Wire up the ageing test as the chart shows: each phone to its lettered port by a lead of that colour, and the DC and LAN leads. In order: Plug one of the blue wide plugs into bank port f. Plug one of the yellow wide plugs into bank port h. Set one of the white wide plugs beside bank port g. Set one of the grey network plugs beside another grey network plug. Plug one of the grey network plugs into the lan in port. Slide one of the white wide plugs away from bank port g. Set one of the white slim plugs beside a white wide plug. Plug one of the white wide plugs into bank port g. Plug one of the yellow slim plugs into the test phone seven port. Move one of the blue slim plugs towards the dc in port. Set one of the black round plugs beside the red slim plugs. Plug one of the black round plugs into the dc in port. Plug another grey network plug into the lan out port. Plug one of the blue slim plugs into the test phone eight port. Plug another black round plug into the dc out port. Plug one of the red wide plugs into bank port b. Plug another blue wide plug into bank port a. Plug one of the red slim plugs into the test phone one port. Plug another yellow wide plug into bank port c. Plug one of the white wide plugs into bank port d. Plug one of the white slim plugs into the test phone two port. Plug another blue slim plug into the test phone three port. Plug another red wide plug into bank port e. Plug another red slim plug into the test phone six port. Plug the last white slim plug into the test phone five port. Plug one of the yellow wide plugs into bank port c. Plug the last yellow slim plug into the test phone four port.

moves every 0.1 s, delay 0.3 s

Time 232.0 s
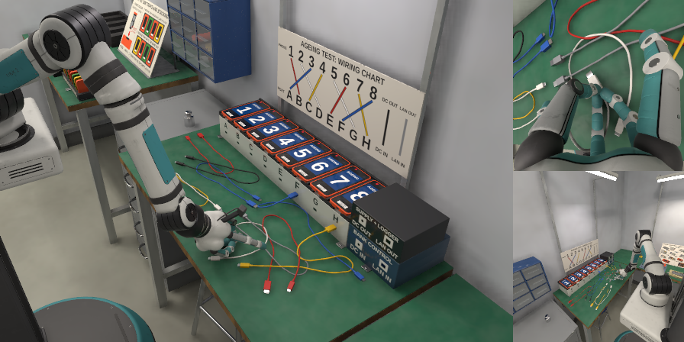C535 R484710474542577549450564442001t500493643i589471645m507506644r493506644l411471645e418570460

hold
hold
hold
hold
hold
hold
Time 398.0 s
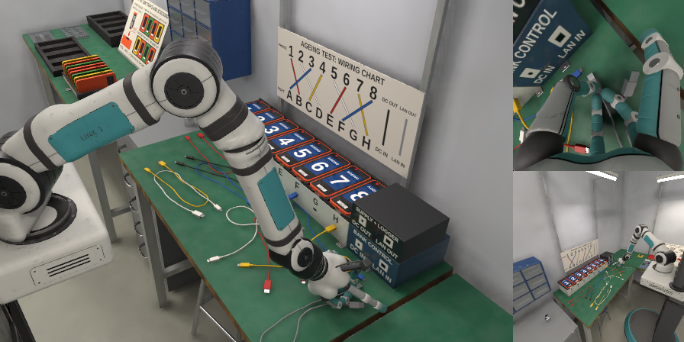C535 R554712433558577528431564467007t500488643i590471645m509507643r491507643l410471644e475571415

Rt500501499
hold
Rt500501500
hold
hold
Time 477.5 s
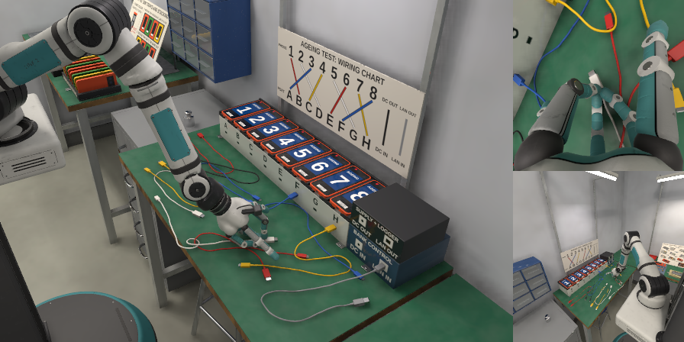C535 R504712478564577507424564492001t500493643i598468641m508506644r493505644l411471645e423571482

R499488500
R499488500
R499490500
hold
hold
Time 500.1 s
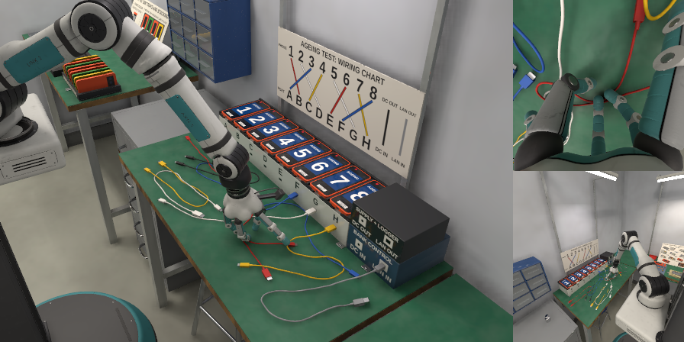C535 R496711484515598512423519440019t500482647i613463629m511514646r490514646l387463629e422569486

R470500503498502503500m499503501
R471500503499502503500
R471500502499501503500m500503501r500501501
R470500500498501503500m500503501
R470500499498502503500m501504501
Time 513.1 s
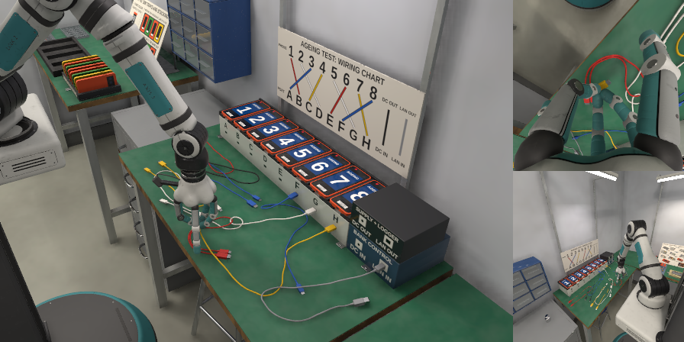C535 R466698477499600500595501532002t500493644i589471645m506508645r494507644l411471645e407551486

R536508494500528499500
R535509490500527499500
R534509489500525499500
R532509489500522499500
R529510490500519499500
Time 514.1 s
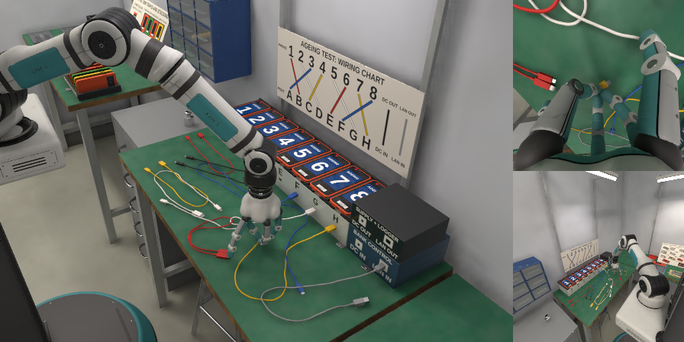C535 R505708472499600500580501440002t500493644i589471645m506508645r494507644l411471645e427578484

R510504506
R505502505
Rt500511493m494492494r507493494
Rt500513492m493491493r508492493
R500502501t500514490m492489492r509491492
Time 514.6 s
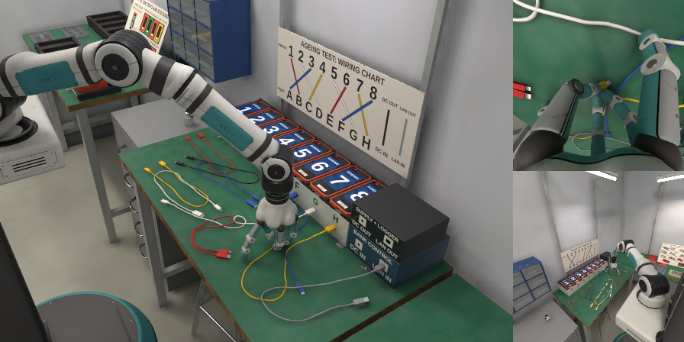C535 R513711473500600500573501431002t500492644i588471646m506508645r494506644l411471645e431590484

hold
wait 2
Rt500508494i507498496m495494495r506495495l494498497
Rt500497499i517495490m501502499r500504500l484495490
Rt500489502i517495490m505508502r495510502l484495490
R499501501t500487503i514496490m506509502r494511503l487496491
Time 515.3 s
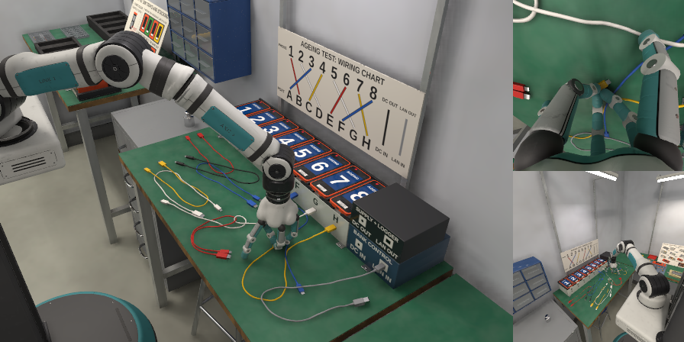C535 R514711473500600500573500431002t500492644i588471646m506508645r494506644l411471645e431590485

Rt500487504i515496487m504506502r495510503l489497491
Rt500489504i514496487r498504501
Rt500497502i512497489
Rt500498501i508498492m501502501r499501501
R498495500i504500496
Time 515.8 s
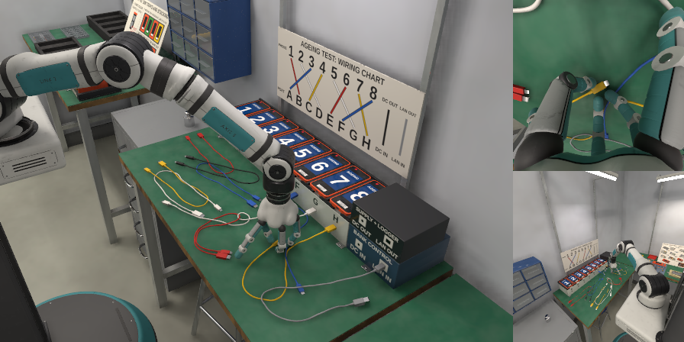C535 R514712473500600500573500432023t500479646i610464631m511515646r488516646l391464632e432591485

R498491499t500497500i501501499m502502500r499501500
R498483499500501499500i500501500m502502500r499502500
R497479499501503499500t500500499i501501500r499501500
R497481499504509498500t500500499m502502500r498502500
R497488500506516496500i499500501
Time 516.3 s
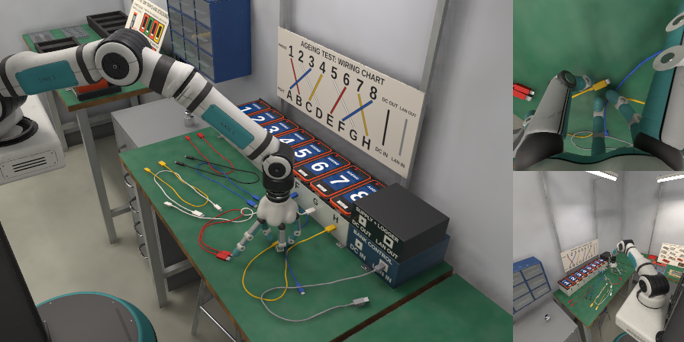C535 R514710473500600500573500432029t500476647i617462625m512517647r487517647l388464629e431589485

R498494501509522495500t500499500i496500503
R498498501512526494500i496500504
R497500500513528495500
R498499500514528496500
R498500500515528497500
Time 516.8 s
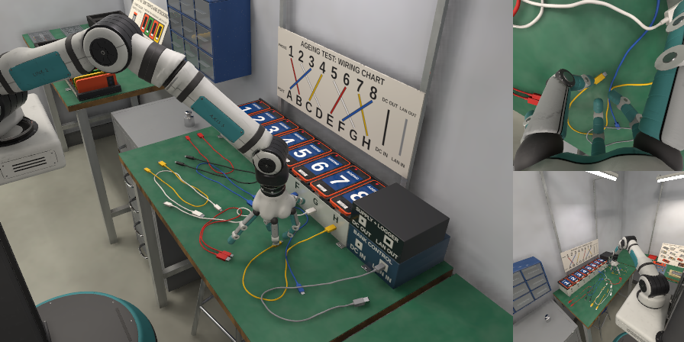C535 R513703473506599508556503417032t500476646i615463627m514519646r486519647l388464629e428581482

R498500500516528498500
R498499499517528499500
R498499498517528500500
R498499497518527501500
R497499497519526502500
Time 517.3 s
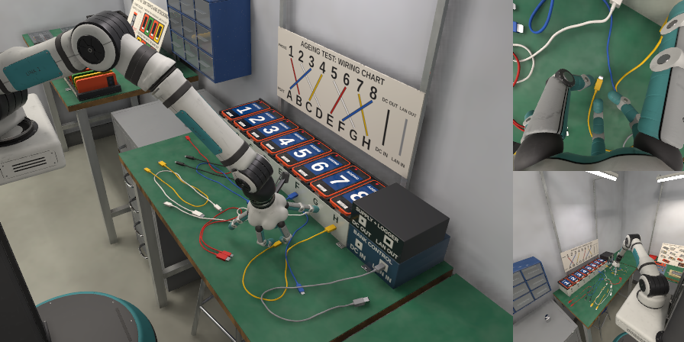C535 R513704474524593528503529404033t500475646i613463629m515520647r485520647l388464629e425578476

R497500496519525502500
R497500496519523502500
R498500497515518502500
R498499498510512502500
hold
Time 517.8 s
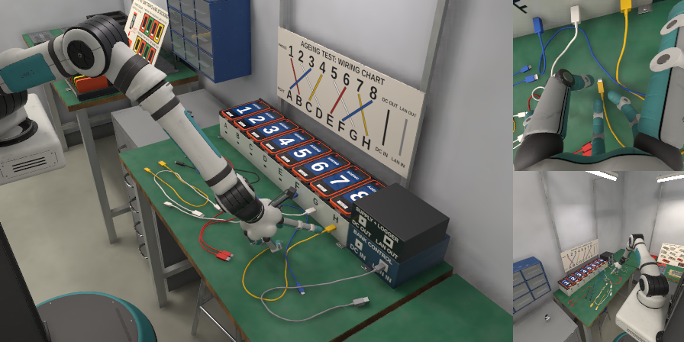C535 R513704472539581543458557429033t500475646i613463629m515520647r485520647l388464629e423578470

R499499500501501500500
R499499501
hold
hold
hold
hold
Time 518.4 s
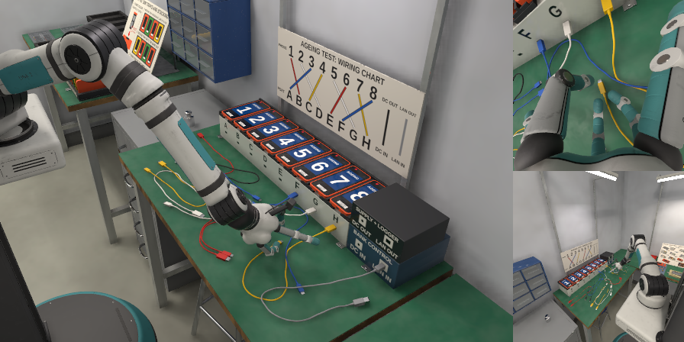C535 R513704471544577547447564444033t500475646i613463629m515520647r485520647l388464629e422579467

hold
R498498501
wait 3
R499502503500506500500
R498505505500511500500
R497507506500512499500
R498508505500511499500t500501500m499500500
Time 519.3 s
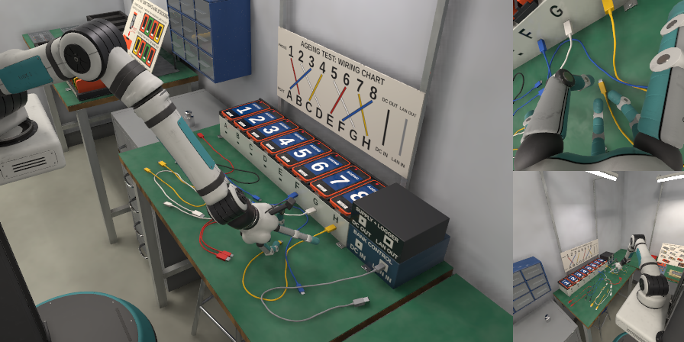C535 R513704472544577546447564445033t500475646i613463629m515520647r485520647l388464629e422579467

R498509503500507500500
R498509501500503500500m499499500r501499500
R498506500
R498502500t500504498i498501502m498497498r503496498l502501502
R498501500t500502500i500501500m499498500r502498500l499500500
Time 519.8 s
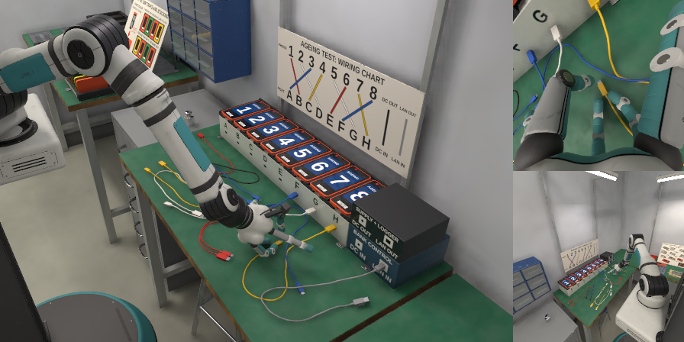C535 R512708474552577538438564455032t500476646i613463629m514520647r485520647l388464629e423578470

R498501500t500503501i500500499m498497501r503497501
R498501500t500502501i501499499r502498501
R498501500t500504501i501499499m498498501r503497501
R498502500t500503500r501500500
R498502500t500504499i498501502m497498499r502498499l502500502
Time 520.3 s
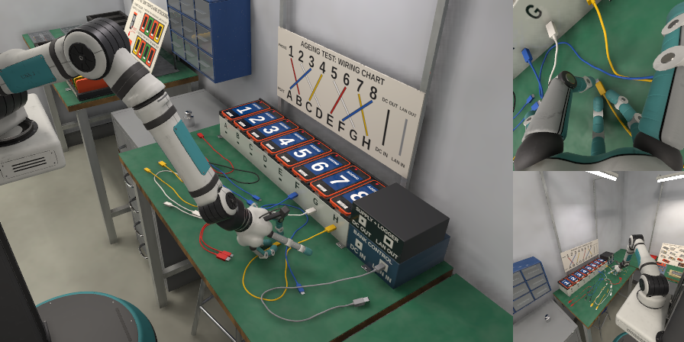C535 R512710473552576538438564455024t500479646i612464630m512515646r488515646l387464629e423579470

R497502499t500507496i496501503m495496497r504496497l506501505
R497502499t500505497i494502505m497498498r503497498
Rt500504498i494502505m497498499r503497499l506502505
R498501500t500500501i496502503m499501500r501500500l506502505
R498501499t500501500i498501502m498500500r502499500l506502505
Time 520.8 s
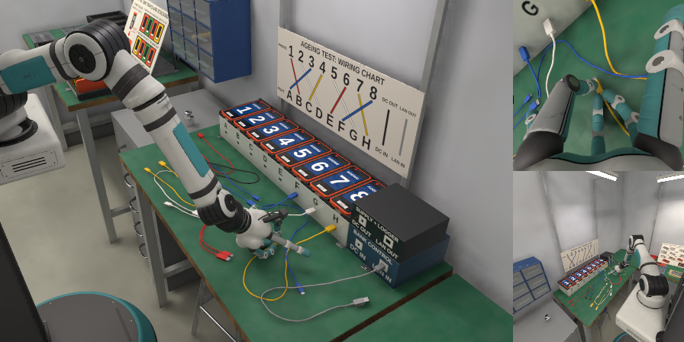C535 R511711473552577538438564455010t500487644i608465634m508510644r492510644l390464632e424580469

R498501499t500502499i499500501m498500500r503499499l506502505
Rm498500500l506502504
R498500500t500502499l504501502
Rt500499501m499502501r502502501l502501501
Rt500501500m498501500r502501500l503501502
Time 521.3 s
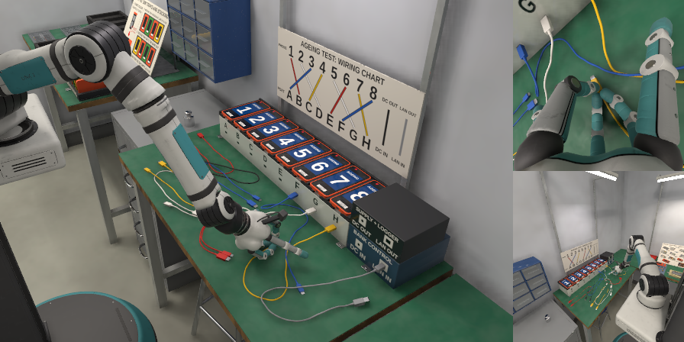C535 R511712472552576538438564455004t500489643i600467640m508506643r492506644l398467639e424580469

Rm497501500r503501500l505502503
Rr503500500
hold
Rt500501500i500501500m497501500l502501501
Rl502501501
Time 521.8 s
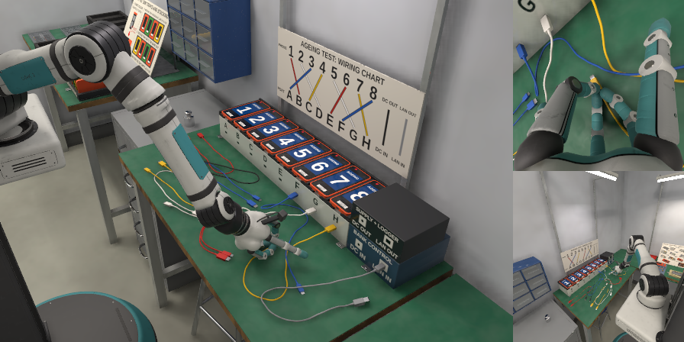C535 R511712472552576538438564455003t500491643i599467640m508506643r493505644l405469643e424580469

Rm497500500r503500499l502501501
Rt500501500i502499499l502501501
Rm496500499
Rr504500499l502500501
Rt500501499
hold
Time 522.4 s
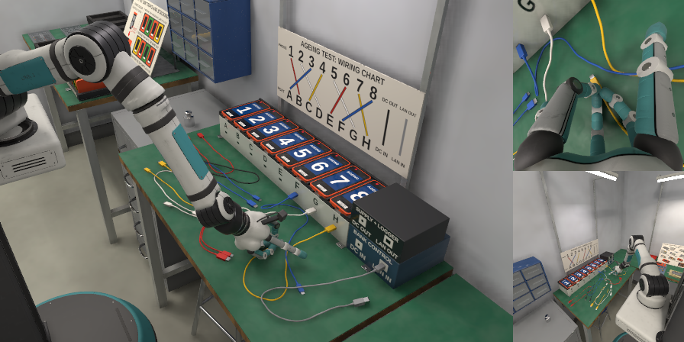C535 R511712472552576538438564455002t500492643i597469642m508505644r493505644l408470644e424580469

hold
hold
hold
Rt500501500
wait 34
R499497501
R499494501
R499490500r504499499
R499488500
R499488500m496499499
R499488500t500501499
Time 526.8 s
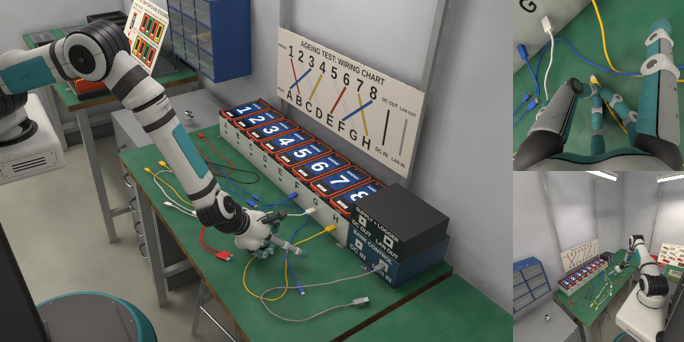C535 R511712473552577538438564455001t500492643i599468640m508506644r493505644l410471645e423579469

R499492500
hold
hold
hold
hold
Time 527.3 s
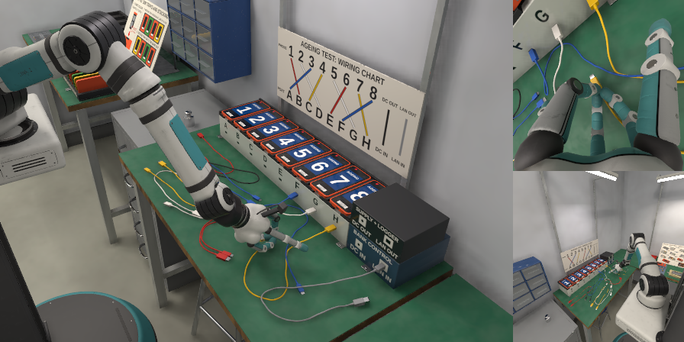C535 R511706472552576538438564455001t500492643i599468640m507506644r493505645l410471645e422576469

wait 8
R500495503
R501492505500501500500
R503487509
R505482513500502499500
R506479515501502499500
R506479515501502499500
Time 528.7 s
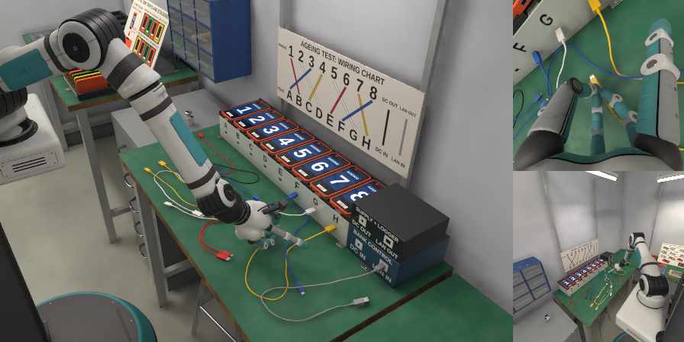C535 R511704474552577537437564456001t500492643i599468640m507506645r493505645l410471645e421574470

R506479515501502499500
R506479514501503499500
R507480514
R507484514500501499500
R507489510500501499500
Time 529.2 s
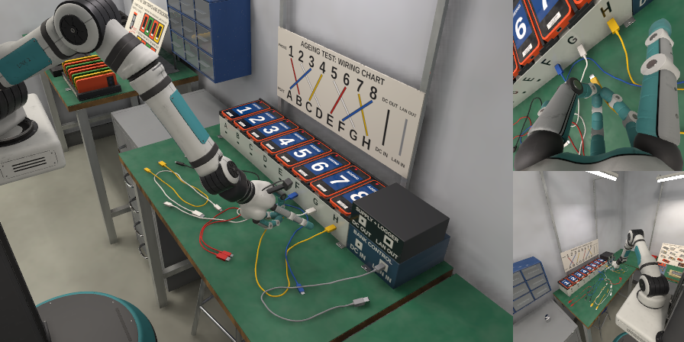C535 R515694481555575536437566459001t500492643i599468640m507506645r493505645l410471645e419568476

R505494507
R503497503
hold
hold
hold
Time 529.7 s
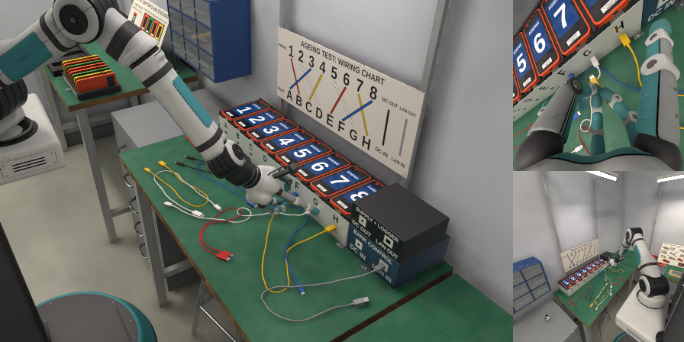C535 R519688487557575535437567461001t500492643i599468640m507506645r493505645l410471645e418564480

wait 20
R501499501
R504499503
R509499506
R512499508499500501500
R515499510
R516499510499500501500
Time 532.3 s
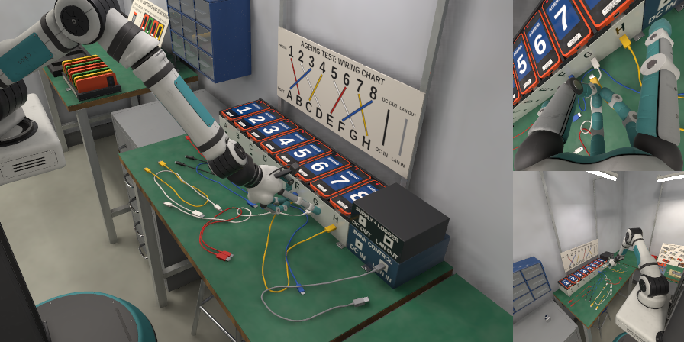C535 R520688487557574535437567461001t500492643i599468640m507506645r493505645l410471645e419565480

R515499510
R514498509499499501500
R510499507
R506499504
hold
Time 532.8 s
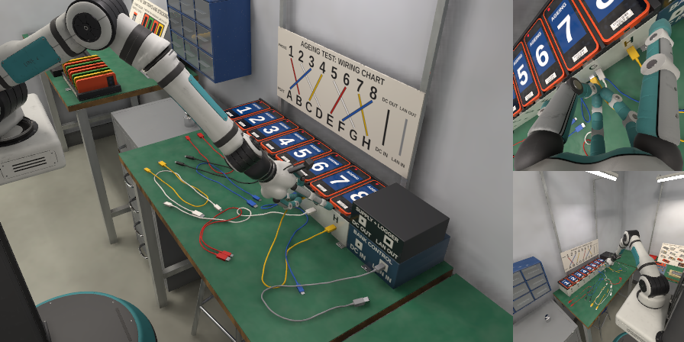C535 R529688492555576534435565460001t500492643i599468640m507506645r493505645l410471645e422569484

hold
hold
hold
hold
hold
hold
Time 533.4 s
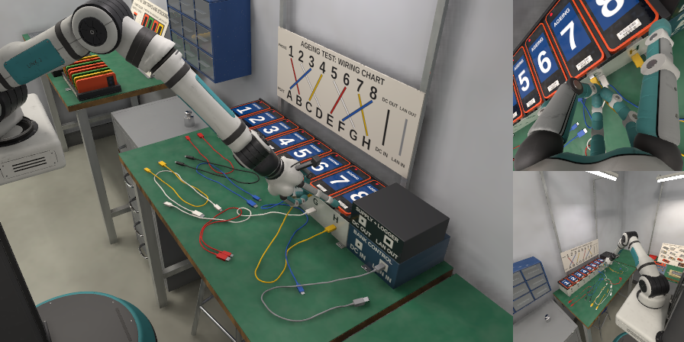C535 R532688494554577534435564459001t500492643i599468640m507506645r493505645l410471645e423571485

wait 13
R501499501
R502499503
R502499503
R502499503
R501500502
R501501502
R501501502
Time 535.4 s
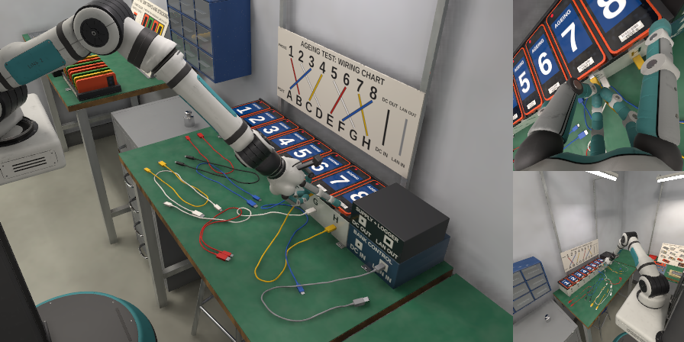C535 R533688495554577534435564459001t500492643i599468640m507506645r493505645l410471645e424572485

R500501502
R500501501
R500500501t500501500
R501500501
R501499502
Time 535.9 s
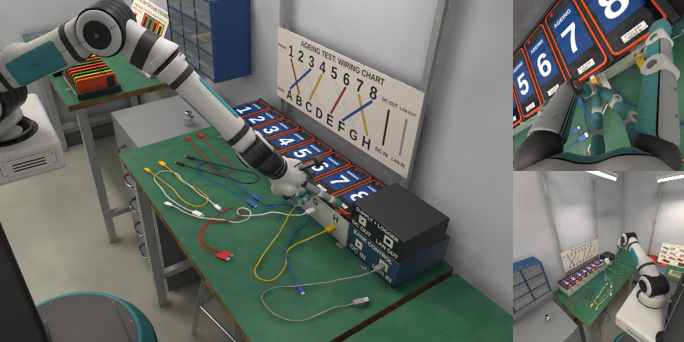C535 R534690496554577534435564459001t500492643i599468640m507506645r493505645l410471645e425573486

hold
hold
hold
hold
hold
